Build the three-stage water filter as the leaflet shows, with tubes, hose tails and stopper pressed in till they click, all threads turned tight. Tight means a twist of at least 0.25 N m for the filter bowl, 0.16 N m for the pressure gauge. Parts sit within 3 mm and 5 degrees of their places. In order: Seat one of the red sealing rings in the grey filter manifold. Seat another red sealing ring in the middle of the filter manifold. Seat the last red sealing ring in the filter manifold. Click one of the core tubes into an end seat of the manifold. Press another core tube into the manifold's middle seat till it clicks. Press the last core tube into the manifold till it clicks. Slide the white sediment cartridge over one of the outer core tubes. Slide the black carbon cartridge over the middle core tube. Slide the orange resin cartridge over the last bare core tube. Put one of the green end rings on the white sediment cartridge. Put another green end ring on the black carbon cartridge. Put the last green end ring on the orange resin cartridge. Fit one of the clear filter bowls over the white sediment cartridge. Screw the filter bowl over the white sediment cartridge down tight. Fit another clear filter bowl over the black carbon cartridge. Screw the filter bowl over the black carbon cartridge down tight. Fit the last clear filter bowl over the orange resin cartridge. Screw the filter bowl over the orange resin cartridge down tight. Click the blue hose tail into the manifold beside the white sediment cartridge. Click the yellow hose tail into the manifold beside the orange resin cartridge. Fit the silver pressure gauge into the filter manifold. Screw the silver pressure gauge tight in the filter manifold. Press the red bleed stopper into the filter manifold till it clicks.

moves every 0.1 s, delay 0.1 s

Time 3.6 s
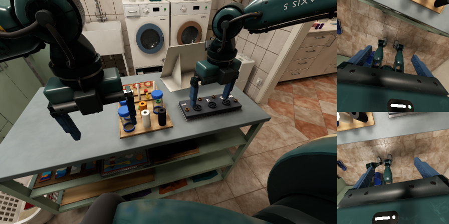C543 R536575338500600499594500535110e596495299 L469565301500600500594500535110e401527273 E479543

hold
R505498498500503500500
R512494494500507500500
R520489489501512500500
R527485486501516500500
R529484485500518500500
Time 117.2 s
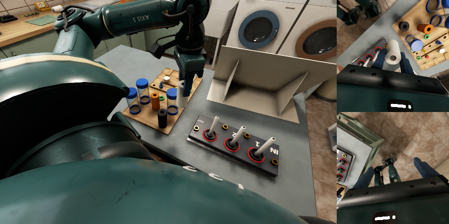C550 R614562213500600500530500405110e590498143 L521576331499600500484500599038e451539352 E550549

L552496475500510499500e563496508
L552496475500510499500e560493503
L552496474500510499500e559485497
L552497475500511499500e557484492
L552496475500511499500
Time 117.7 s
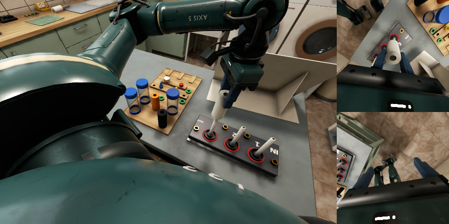C550 R614562213500600500530500405110e590498143 L548574317499600500502500600038e484534352 E550549

L552496475500510500500
L553496475500510499500
L552497476500510499500
L547501478500509499500
L540506481500508499500
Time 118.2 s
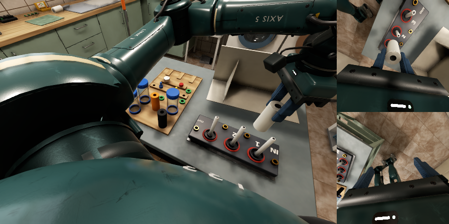C550 R614562213500600500530500405110e589498143 L575572304499600501520500598038e511531341 E550549

L525511489500505499500
L511514496
L503510500
hold
hold
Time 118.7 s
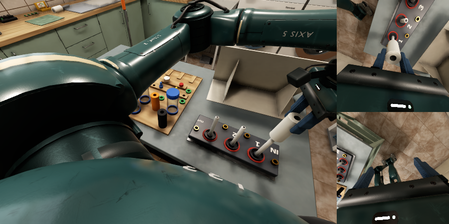C550 R614562213500600500530500405110e590498143 L582577301500600501524499597038e517533338 E550549

hold
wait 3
L499505500
L499509500
L499511500
L500509500
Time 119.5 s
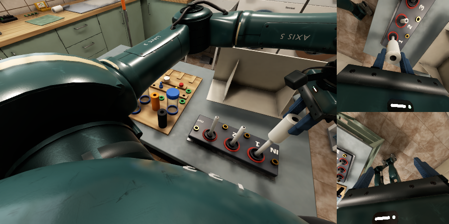C550 R614562213500600500530500405110e590498143 L581579301500600500524500597038e517534338 E550549

L500507500
L500506500
hold
hold
L500500500
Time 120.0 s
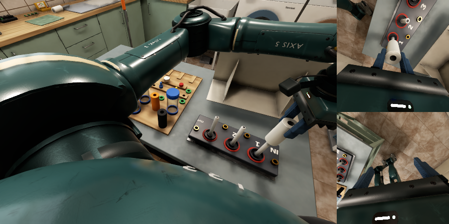C550 R614562213500600500530500405110e590498143 L581582301500600501524499597038e516536338 E550549

hold
L500501500
L500508500
L500517500
L500526501
L500531500
L499534500499501500500
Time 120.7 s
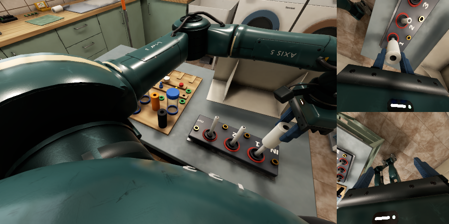C550 R614562213500600500530500405110e590498143 L581591301500600500524500597038e516541339 E550549

L500533500
L500527500500500500500
L500521500
L500515500
L500510500
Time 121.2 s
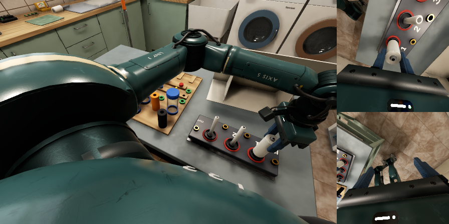C550 R614562213500600500530500405110e590498143 L581605301500600500525500597038e516548338 E550549

L500505500
hold
hold
L500500500
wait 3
L500500500500500500515
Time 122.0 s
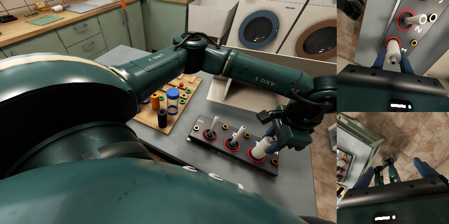C550 R614562213500600500530500405110e590498143 L581606301500600500525500597038e516548338 E550549

hold
hold
hold
hold
hold
L500493500
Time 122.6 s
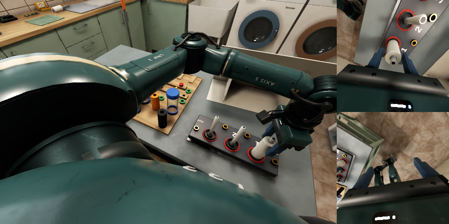C550 R614562213500600500530500405110e590498143 L581606301500600500525500597053e516548338 E550549

L500484500
L498472501
L493466503500499500500
L479465510500496500500
L464471516500493500500
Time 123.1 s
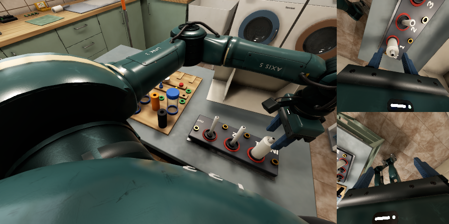C549 R614562213500600500530500405110e589498143 L577592303500600500523500597053e512542341 E550549

L454482521500492500500
L450494523500491501503
L448503523500490501500
L448507523500490501500
L448509523500490500500
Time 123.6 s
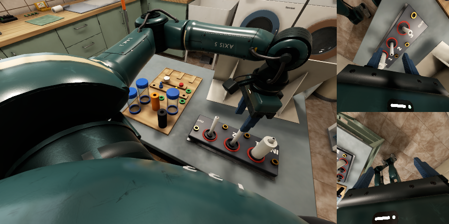C550 R614562213500600500530500405110e590498143 L552589315500600500506500600056e487541352 E550549

L448510523500490500500
L448510524500490501500
L448510523500491501500
L448510523500491501500
L448509523500491500503
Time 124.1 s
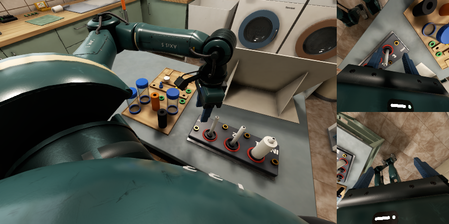C550 R614562213500600500530500405110e590498143 L525594327500600500489500599056e454543352 E550549

L448510523500490500500
L450511523500490501500
L455515520500492501500
L463518517500494501500
L476518511500496500500
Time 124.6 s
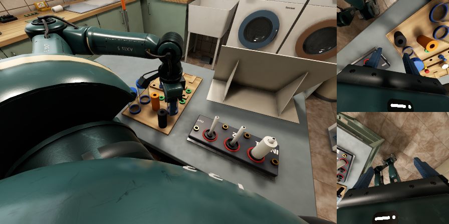C550 R614562213500600500530500405110e590498143 L501601338500600500474500596059e426541341 E550549

L488515506500497500500
L496509502
hold
hold
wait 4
L500507499
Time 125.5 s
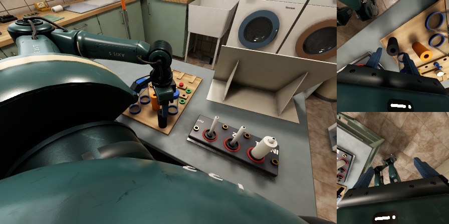C550 R614562213500600500530500405110e590498143 L498605339500600500471500596059e423541339 E550549

L500514499
L500519499
L500518500
L499515500
L500511500
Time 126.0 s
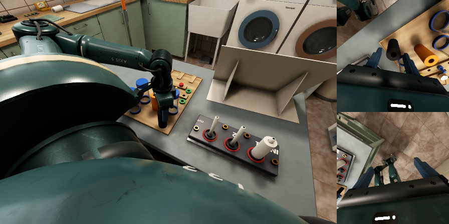C550 R614562213500600500530500405110e590498143 L498612339500600500471500596059e424542339 E550549

hold
L500502500
hold
L500500500500500500475
hold
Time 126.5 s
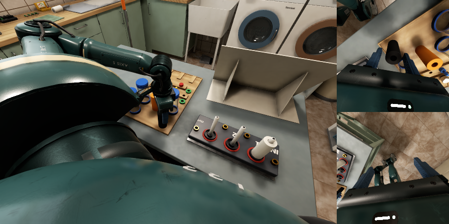C550 R614562213500600500530500405110e590498143 L498615339500600500471500596059e424542340 E550549

hold
hold
hold
hold
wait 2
L501492498
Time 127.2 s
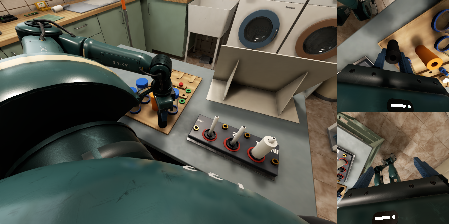C550 R614562213500600500530500405110e590498143 L498615339500600500471500596035e425542340 E550549

L504484495500501500500
L514477487500503500500
L523474478500505500500
L530474472500507500500e533502520
L533476468500507500500e541499522
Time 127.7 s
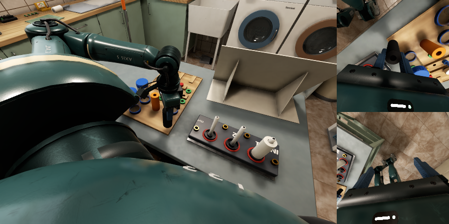C550 R614562213500600500530500405110e590498143 L505605332500600500476500597035e429542342 E550549

L536476468500507500500e549499522
L537476469500507500500
L538476471500508500500
L539476472500508500500
L540475475499508500500
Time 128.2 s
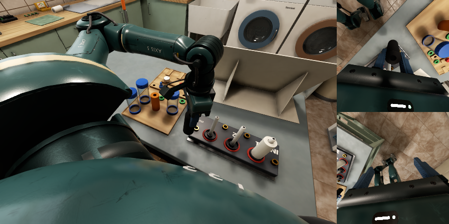C550 R614562213500600500530500405110e590498143 L525591315500600501491499600035e461541353 E550549

L542475479499508500500
L544475484500507500500
L545476488500507500500e550484493
L546477496500507499500
L546479505500507499500
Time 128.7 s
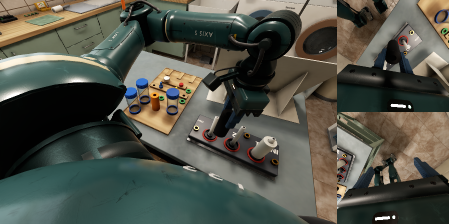C550 R614562213500600500530500405110e590498143 L548578307499600500505500600035e489535352 E550549

L542486511500506499500
L535495512500505500500
L521504508500503500500
L508511503
L501509501
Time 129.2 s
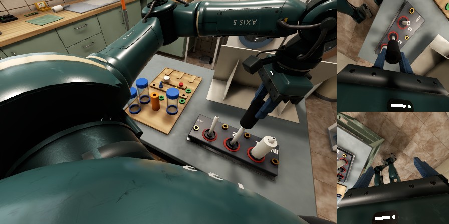C550 R614562213500600500530500405110e590498143 L563577311499600500512500599035e499534348 E550549

hold
hold
hold
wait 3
L500505501
L500509502
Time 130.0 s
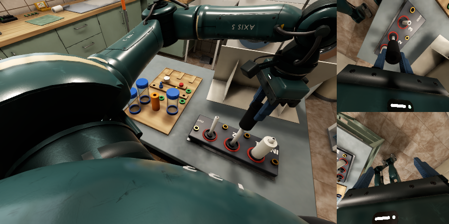C550 R614562213500600500530500405110e590498143 L563578311500600500512500599035e498535348 E550549

L500509501
L500507500
L500507500
L500506500
L500504500
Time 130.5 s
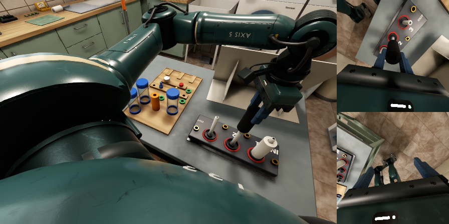C550 R614562213500600500530500405110e590498143 L563582312499600500512500599035e498537348 E550549

hold
hold
hold
L500508500
L500517500
L499526501
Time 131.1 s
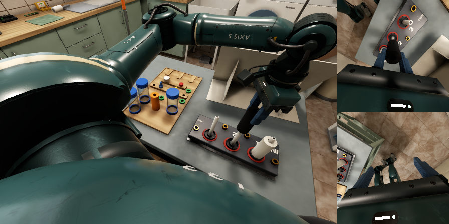C550 R614562213500600500530500405110e590498143 L563585312500600500512500599035e498539349 E550549

L500531500
L500533500
L500532500
L500527500
L500521500
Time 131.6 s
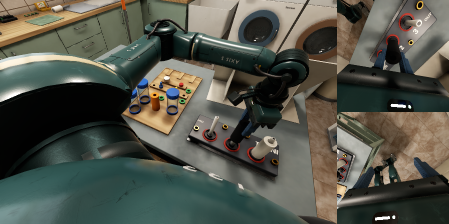C550 R614562213500600500530500405110e590498143 L563601312499600500512500599035e497547349 E550549

L500515500
L500510500
L500505500
hold
hold
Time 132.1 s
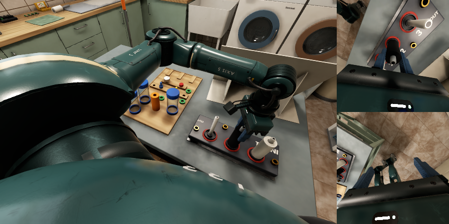C549 R614562213500600500530500405110e590498143 L563606312500600500512500599035e497549348 E550549

L500500500
hold
hold
hold
L500500500500500500517
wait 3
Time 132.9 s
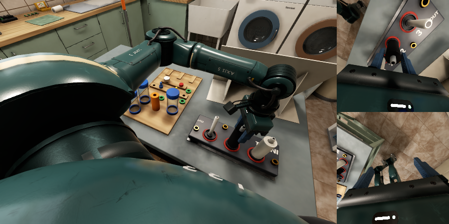C550 R614562213500600500530500405110e590498143 L563606312500600500512500599049e497549348 E550549

hold
hold
L500492500
L499483500
L496473501
L491468504
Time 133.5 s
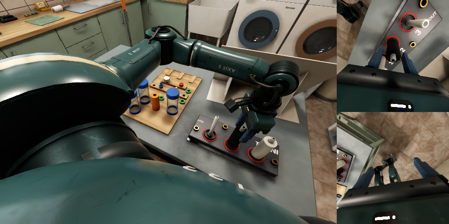C550 R614562213500600500530500405110e590498143 L563603312500600500512500599052e497547349 E550549

L476471511
L459479517
L449490521
L448498523500500500503
L448502525
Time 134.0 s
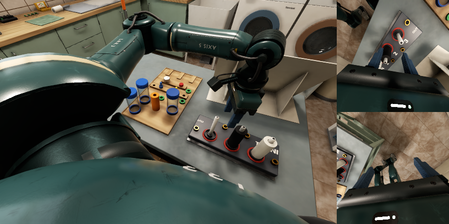C550 R614562213500600500530500405110e590498143 L545591319500600500512500599052e475542354 E550549

L449502527
L450502529500499501500
L452502531
L454502533
L454502535
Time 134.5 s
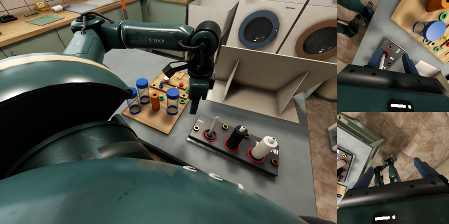C550 R614562213500600500530500405110e590498143 L519592335500600500511500599055e442542349 E550549

L456501538500499500503
L458502540
L460505540
L463510539
L470520532
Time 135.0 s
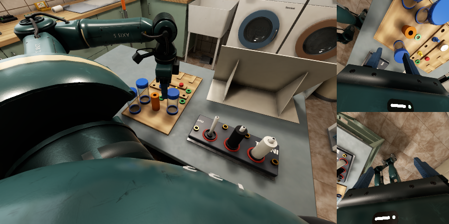C550 R614562213500600500530500405110e590498143 L497593355501600500510500599058e422540338 E550549

L478528524
L488527513
L495520505
L500510501
hold
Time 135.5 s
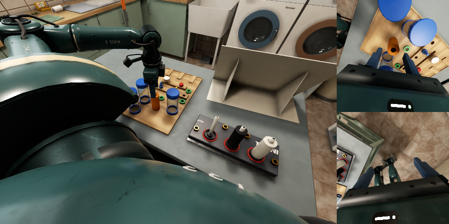C550 R614562213500600500530500405110e590498143 L489605364500600500510500599058e420539336 E550549

hold
hold
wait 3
L500507500
L500514500
L500519500
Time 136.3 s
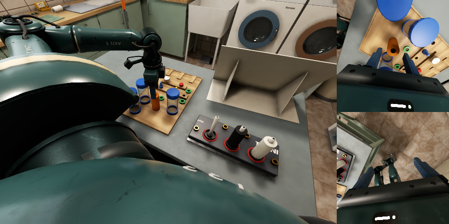C550 R614562213500600500530500405110e590498143 L489606364500600500510500599058e420539336 E550549

L500519500
L500515500
L500510499
L500506499
L500502500
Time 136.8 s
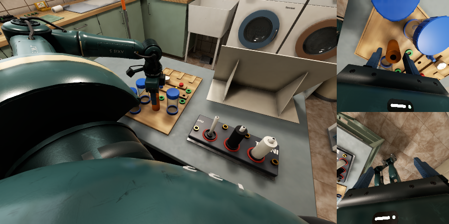C550 R614562213500600500530500405110e590498143 L489615364500600500510500600058e421540337 E550549

hold
L500500500500500500475
L500500500
hold
hold
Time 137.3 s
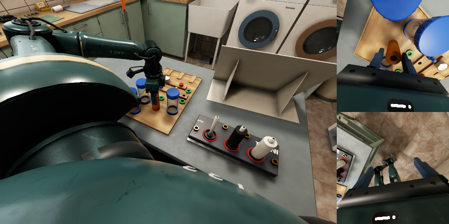C550 R614562213500600500530500405110e590498143 L489615364500600500510500600044e421540337 E550549

hold
hold
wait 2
L500492500
L500482497
L502471489500503500500
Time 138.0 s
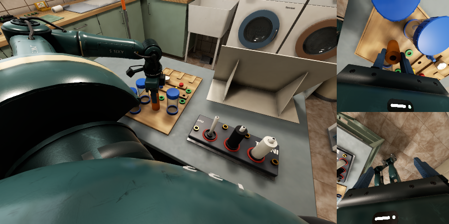C550 R614562213500600500530500405110e590498143 L489612363500600500510500599037e420540336 E550549

L504465478499506500500
L507469466499509500500
L511475457500511500500
L518478457500513500500
L527478460499515500500
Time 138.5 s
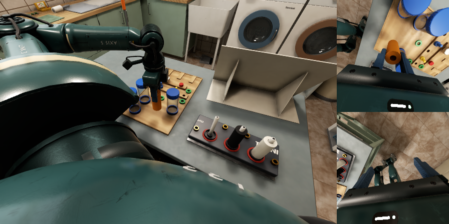C550 R614562213500600500530500405110e590498143 L493598348500600501524499597037e418538335 E550549

L535479467499516500500
Re500500500 L540479471500516500500e543502529
L543478476500516500500
L545477479500516500500
L546479482499516500500
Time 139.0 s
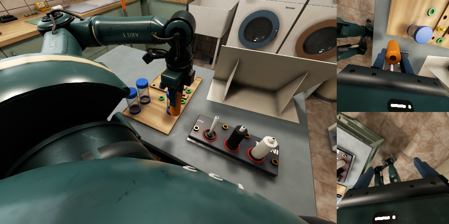C550 R614562213500600500530500405110e590498143 L514585331500600500553500585037e442539349 E550549

L547479484499516500500
L548479486500515500500
L547480487500515499500
L544486488500514499500e550490501
L537493490500512499500
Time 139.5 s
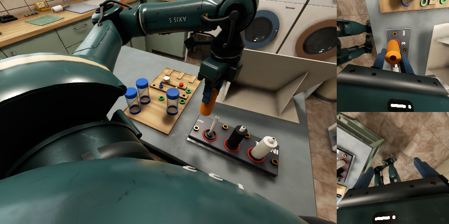C550 R614562213500600500530500405110e589498143 L539575324500600500575500567037e471536354 E550549

L523503494500507500500
L509510498
L501509500
hold
hold
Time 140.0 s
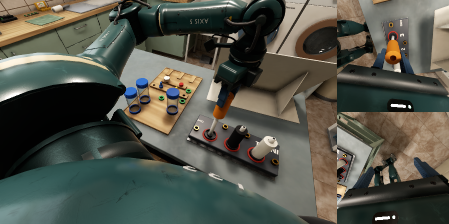C550 R614562213500600500530500405110e590498143 L545577322500600500578500562037e478536353 E550549

hold
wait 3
L499505500
L499509500
L499510500
L500507501
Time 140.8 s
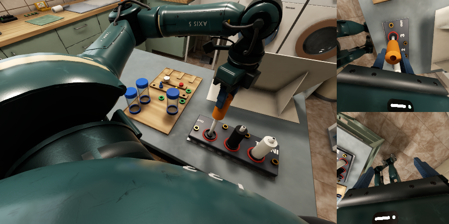C550 R614562213500600500530500405110e590498143 L544579322500600500578500562037e477537354 E550549

L500506500
L500506500
hold
hold
L500500500
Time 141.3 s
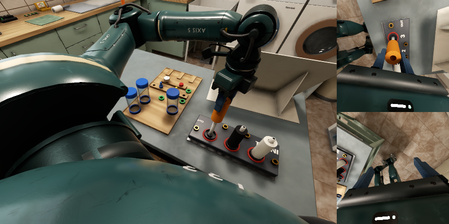C550 R614562213500600500530500405110e590498143 L544582322500600500578500562037e477538354 E550549

hold
L500501500
L500508500
L500517500
L500526500
L500531500
L500533500
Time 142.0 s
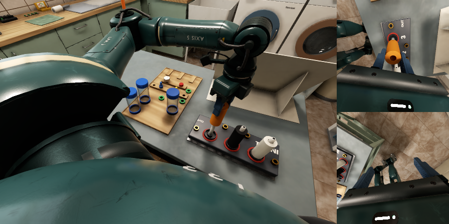C550 R614562213500600500530500405110e590498143 L544589322500600500578500562037e476541354 E550549

L500532500
L500527500
L500521500
L500514500
L500510500
